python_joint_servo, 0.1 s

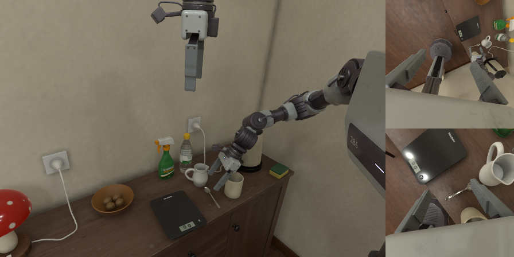R joints 0 59 -24 109 -41 -32 -109, 440 -340 125, 48 16 -86, 33 -94 0, 91. L joints 150 -16 -147 73 -16 74 -159, 511 -66 620, 0 0 -100, 0 -100 0, 104. Torso joints 921. Camera 443 465 754, 11 -89 -44, -99 -14 5
right.servo_j([0.000, 1.034, -0.426, 1.895, -0.711, -0.563, -1.908])
right.gripper.move(0.091)
left.servo_j([2.620, -0.274, -2.557, 1.266, -0.285, 1.286, -2.781])
left.gripper.move(0.104)
torso.move(0.921)

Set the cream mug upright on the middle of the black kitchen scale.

right.servo_j([-0.194, 1.202, -0.369, 1.922, -0.580, -0.370, -2.005])
right.gripper.move(0.104)
left.servo_j([2.619, -0.274, -2.559, 1.265, -0.284, 1.286, -2.782])
